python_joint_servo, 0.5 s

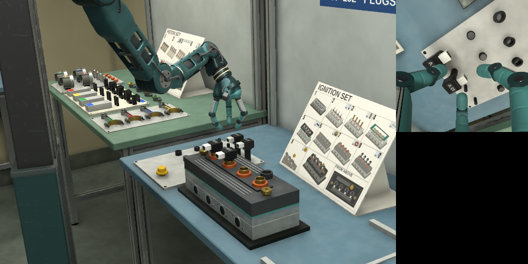R joints -42 29 73 -41 -97 -99, 473 255 136, 1 0 -100, -69 72 -1, 50, tips 0 -33 152, 29 17 153, -29 17 152. Torso joints 845. Base. Camera 64 -1447 715, 17 93 -33, 98 -20 -6
arm.servo_j([-0.730, 0.503, 1.272, -0.712, -1.699, -1.723])
arm.gripper.move(0.050)
arm.move_thumb(0.000, -0.033, 0.152)
arm.move_index(0.029, 0.017, 0.153)
arm.move_middle(-0.029, 0.017, 0.152)
torso.move(0.845)
base.move(0.000, 0.000, 0.000)

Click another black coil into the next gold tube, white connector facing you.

arm.servo_j([-0.763, 0.670, 0.898, -0.695, -1.538, -1.604])
arm.move_index(0.029, 0.016, 0.153)
arm.move_middle(-0.028, 0.016, 0.152)
